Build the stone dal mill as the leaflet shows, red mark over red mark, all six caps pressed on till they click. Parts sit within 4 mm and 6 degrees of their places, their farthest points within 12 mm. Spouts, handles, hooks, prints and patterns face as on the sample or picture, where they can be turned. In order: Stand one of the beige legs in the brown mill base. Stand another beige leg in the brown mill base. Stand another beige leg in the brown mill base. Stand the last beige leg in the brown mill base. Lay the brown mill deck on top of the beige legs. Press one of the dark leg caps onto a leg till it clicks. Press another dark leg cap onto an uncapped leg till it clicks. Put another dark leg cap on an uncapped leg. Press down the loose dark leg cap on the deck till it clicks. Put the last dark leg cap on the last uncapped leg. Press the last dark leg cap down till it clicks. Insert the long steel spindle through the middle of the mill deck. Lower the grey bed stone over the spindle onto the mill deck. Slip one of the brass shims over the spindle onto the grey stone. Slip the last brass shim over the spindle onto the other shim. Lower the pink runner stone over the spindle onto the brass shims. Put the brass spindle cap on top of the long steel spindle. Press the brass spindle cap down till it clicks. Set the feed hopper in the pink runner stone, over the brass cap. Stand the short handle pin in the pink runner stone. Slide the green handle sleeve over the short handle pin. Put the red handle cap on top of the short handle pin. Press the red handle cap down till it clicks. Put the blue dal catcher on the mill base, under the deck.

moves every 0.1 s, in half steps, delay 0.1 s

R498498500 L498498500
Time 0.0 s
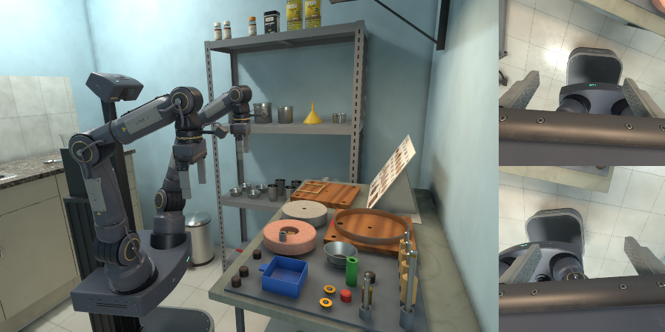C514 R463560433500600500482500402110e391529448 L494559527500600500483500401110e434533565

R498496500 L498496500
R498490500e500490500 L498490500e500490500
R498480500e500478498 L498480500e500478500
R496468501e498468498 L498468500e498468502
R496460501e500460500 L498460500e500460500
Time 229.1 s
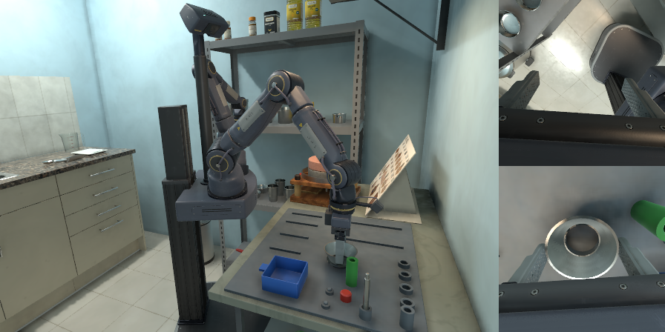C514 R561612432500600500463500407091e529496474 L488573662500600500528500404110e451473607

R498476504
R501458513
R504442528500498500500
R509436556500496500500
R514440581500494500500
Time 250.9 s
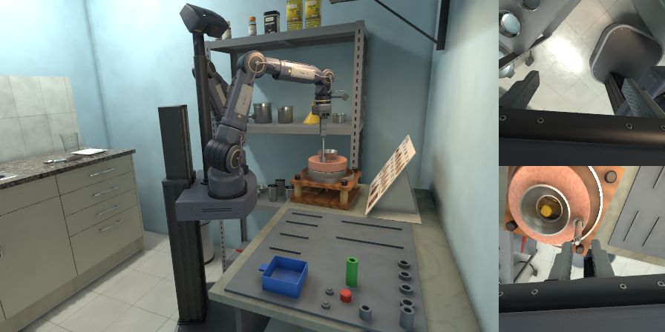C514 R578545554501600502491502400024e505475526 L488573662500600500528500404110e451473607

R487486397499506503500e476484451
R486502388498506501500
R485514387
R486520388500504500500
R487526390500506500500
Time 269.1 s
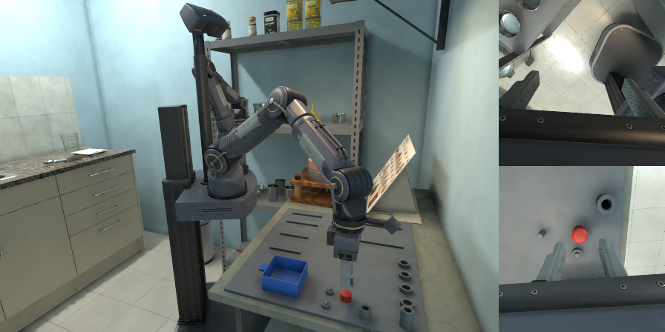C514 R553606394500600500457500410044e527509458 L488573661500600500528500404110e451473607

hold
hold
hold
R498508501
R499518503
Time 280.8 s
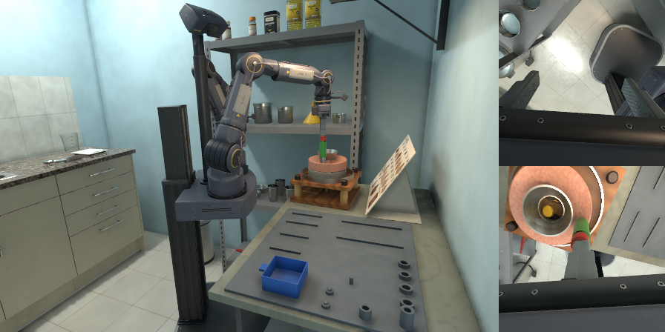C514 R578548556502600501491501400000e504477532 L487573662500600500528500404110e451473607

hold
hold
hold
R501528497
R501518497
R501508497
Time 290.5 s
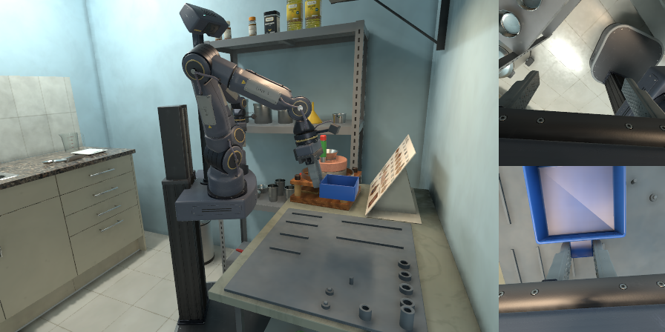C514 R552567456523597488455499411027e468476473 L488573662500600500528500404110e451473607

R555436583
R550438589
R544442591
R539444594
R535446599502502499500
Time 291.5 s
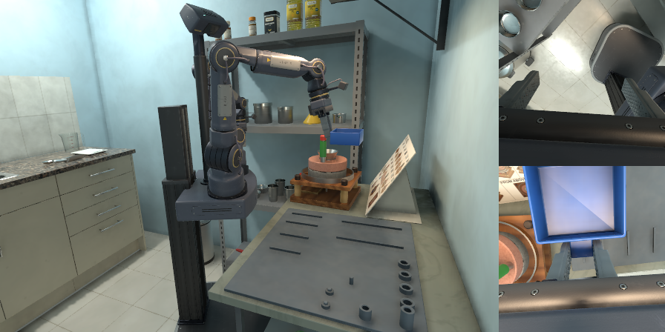C514 R571539506522597488453500412027e483470493 L488573662500600500528500404110e451473607

R489470614500502500500
R483476615
R478480611502502499500
R469486612
R464490611e493500556
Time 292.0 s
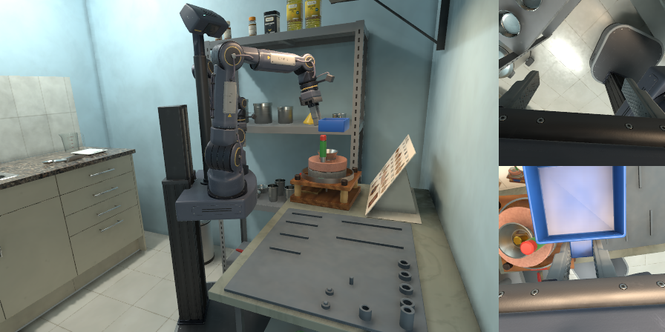C514 R568532536523597487451500413027e485469506 L488573662500600500528500404110e451473607

R460496609
R456500606500502500500
R451504605
R450506603
R444510602
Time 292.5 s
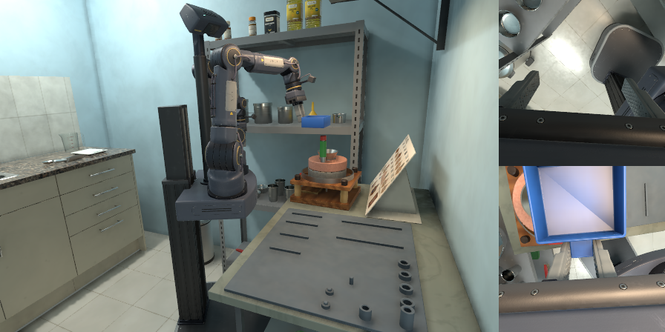C514 R556532564522597487450500413027e483470521 L488573662500600500528500404110e451473607

R443514600502502499500
R443516596
R439520598
R439528591500500500500
R442538584
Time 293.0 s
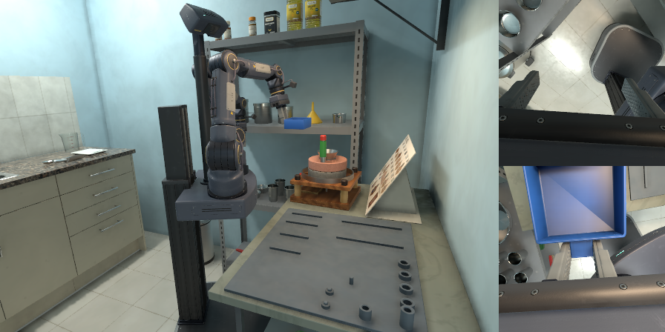C514 R542537590522597487449500414027e480473536 L488573662500600500528500404110e451473607

R454550565
R469560541
R486566516
R495570503
R499574498
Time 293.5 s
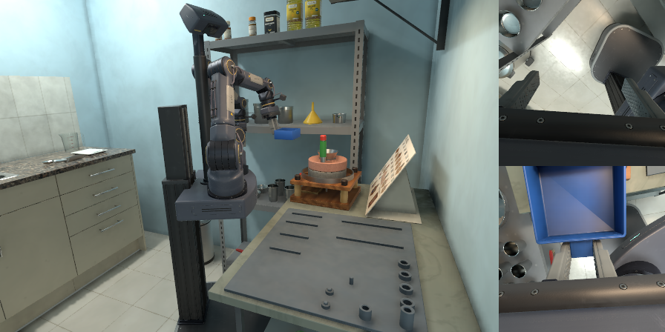C514 R533552603522597487449500414027e477478547 L488573662500600500528500404110e451473606

R499574498500502500500
R499572498
R499572498
R501572497
R501572497
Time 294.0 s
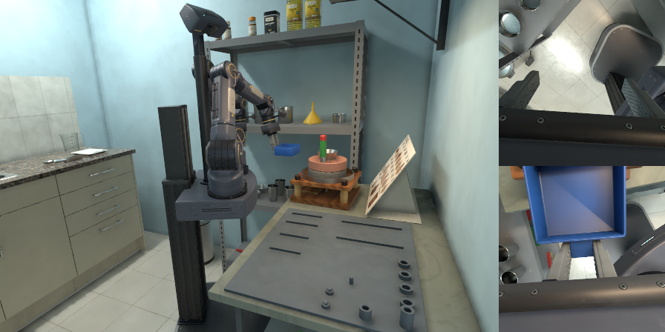C514 R533571603522597486449499414027e478481553 L488573662500600500528500404110e451473606

R501574497
R499574498
R499572498
R499572498
R499574498
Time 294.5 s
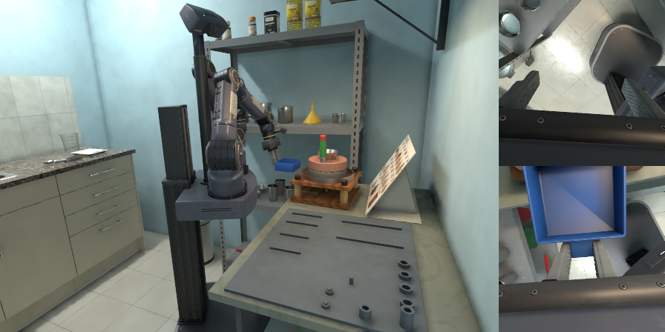C514 R533591603522597486449500414027e480487561 L488573662500600500528500404110e451473606

R499570498
R499564498
R499550498
R499530498
R499512498
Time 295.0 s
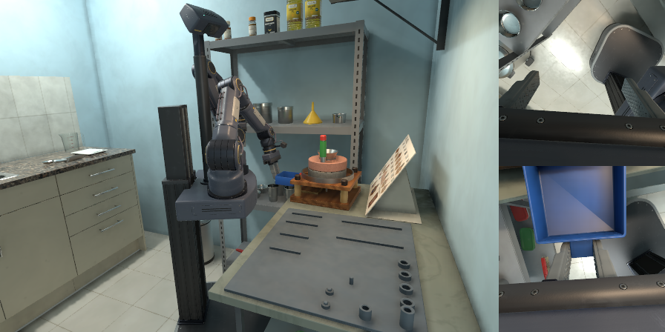C514 R533607603522597486449500414027e483495569 L488573662500600500528500404110e451473606

hold
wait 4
R502496499
hold
R501498497
hold
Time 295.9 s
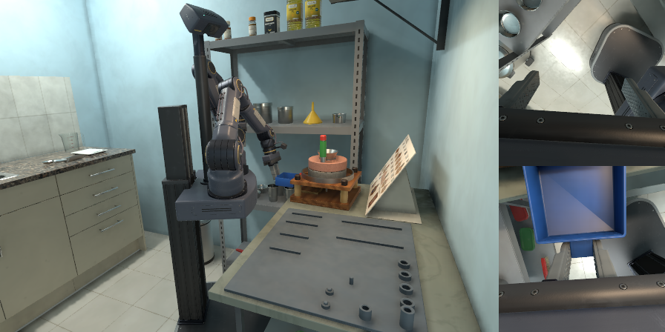C514 R533608603522597486449500414027e483495570 L488573662500600500528500404110e451473606

hold
R507498496
R517500489
R530500481501500497500
R542500473
R547500470
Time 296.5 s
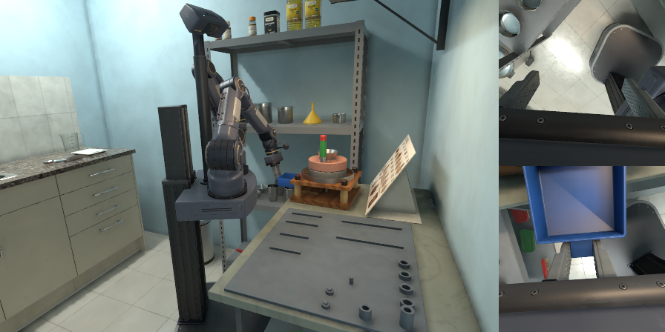C514 R537608601522597487449500414027e485495570 L488573662500600500528500404110e451473606

R551500468
R546500471
R538502474
R533504477
R530506481
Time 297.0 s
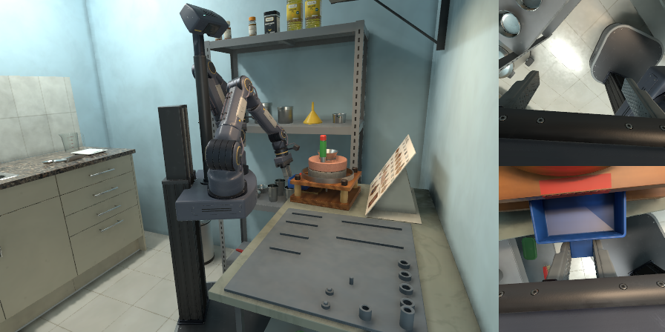C514 R548609594523596487449500414027e493495567 L488573662500600500528500404110e451473606

R529506482
R527506483
R523506483
R517504486
R512502490
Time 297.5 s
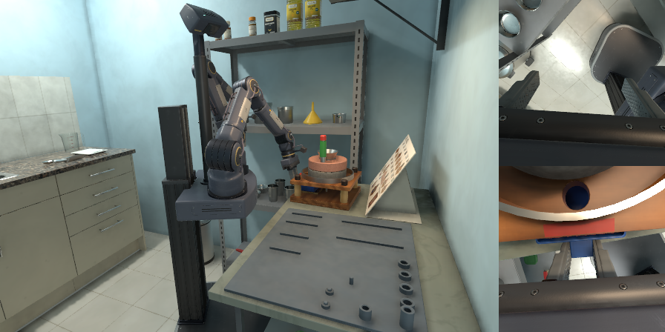C514 R556611590523596487449500414027e499496566 L488573662500600500528500404110e451473606

R509500492
R506500494
hold
hold
R499498498
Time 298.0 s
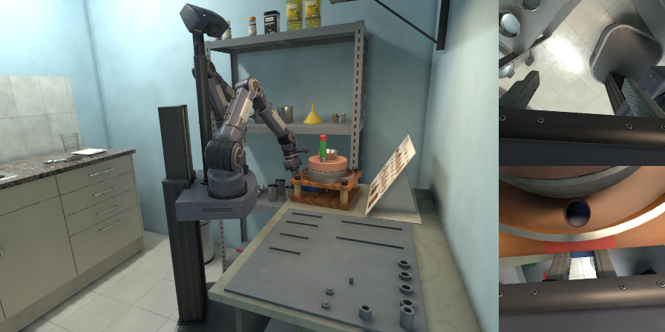C514 R558611588523596487449500414027e501497566 L488573662500600500528500404110e451473606

R499498498500500500519
hold
hold
hold
R497498499
R492494503
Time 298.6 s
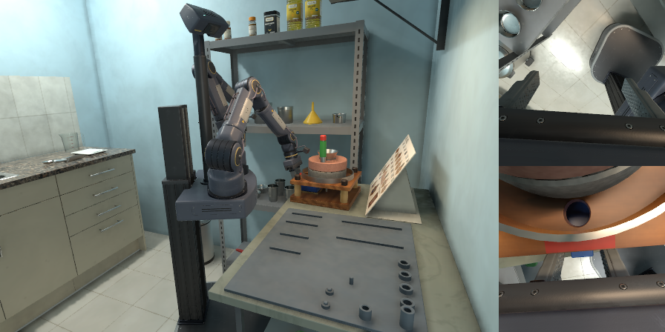C514 R558611588523596486449500414046e501497566 L488573662500600500528500404110e451473606

R485488507
R471478514
R461468518
R457458511
R461454494
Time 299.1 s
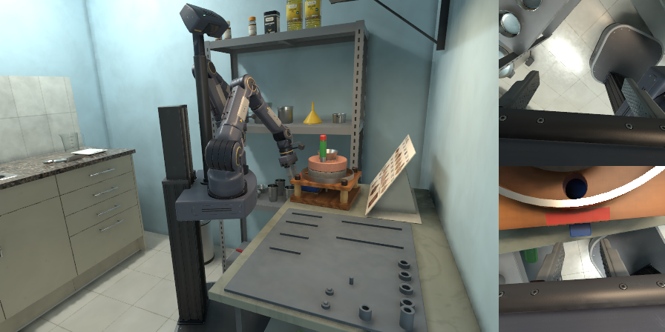C514 R552606592523596487449500414046e496494566 L488573662500600500528500404110e451473607

R473452465
R486454440
R493456426
R497456421
R498458418
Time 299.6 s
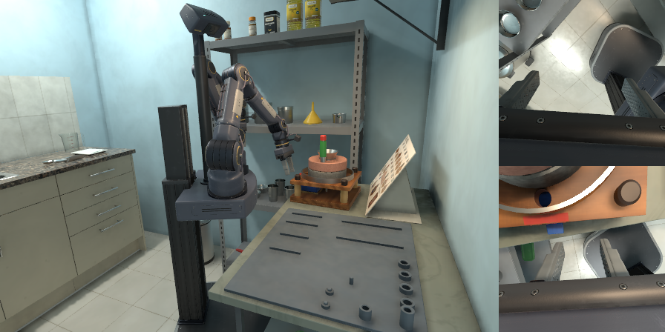C514 R547594580523596487449501414046e489484555 L488573662500600500528500404110e451473607

R498456418
R496458419
R496458419
R498456418
R498456418
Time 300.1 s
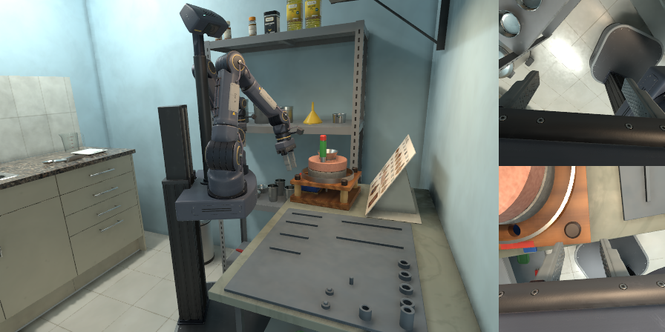C514 R546583559523596487449500414046e486474537 L488573662500600500528500404110e451473607

R499456420500500500500
R497458421
R499462427
R498468437
R500476455
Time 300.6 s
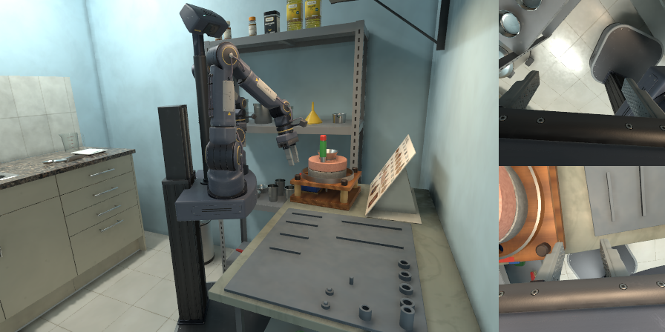C514 R546573540523597487449501414046e481469516 L488573662500600500528500404110e451473607

R498484471
R499492487
hold
hold
hold
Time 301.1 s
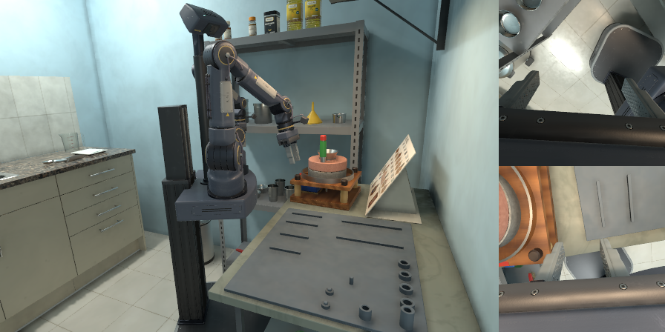C514 R546570535523597487449500414046e479468507 L488573662500600500528500404110e451473607

hold
hold
hold
hold
hold
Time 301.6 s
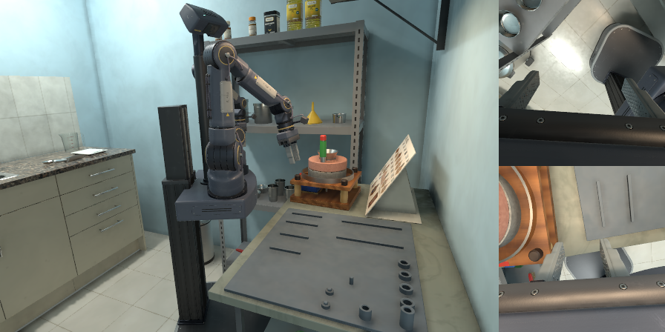C514 R546570535523597487449500414046e479468508 L488573662500600500528500404110e451473607

hold
hold
hold
hold
hold
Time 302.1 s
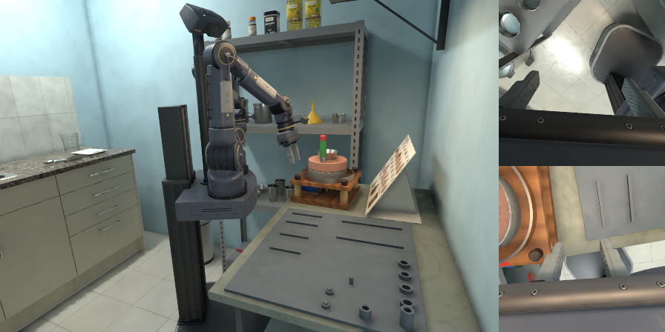C514 R546570535523597487449500414046e479468508 L488573662500600500528500404110e451473607

done
